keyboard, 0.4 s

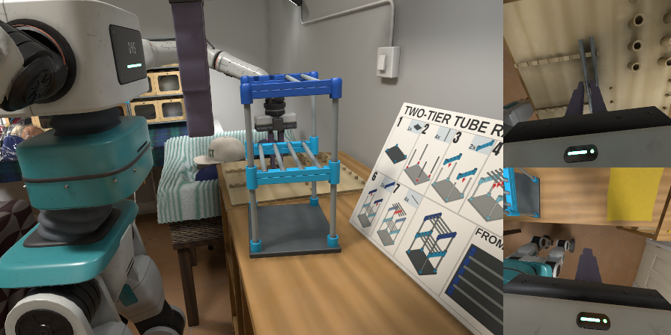R -54 64 338, 0 100 -1, 6 -1 -100, 0. L 62 360 1096, 0 100 0, 99 0 17, 15. Base. Camera 406, -2 32 95, 100 6 0

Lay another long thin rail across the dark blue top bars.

L> f16
